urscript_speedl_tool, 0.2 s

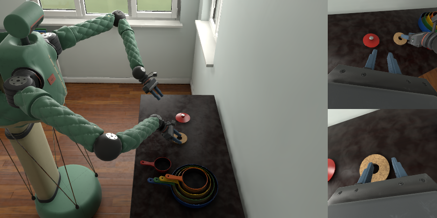R 123 1226 1164, 74 68 -1, -1 0 -100, 52. L -3 1088 1412, 67 65 -36, -48 0 -88, 30. Camera 1267, 1 65 76, 100 -2 0

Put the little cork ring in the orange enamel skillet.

speedl(in_tool([-0.049, 0.002, 0.062, 0.00, 0.00, 0.00]), a=5) # right
rq_move(141) # right
speedl(in_tool([0.000, 0.000, 0.002, 0.00, 0.00, 0.00]), a=5) # left
rq_move(184) # left
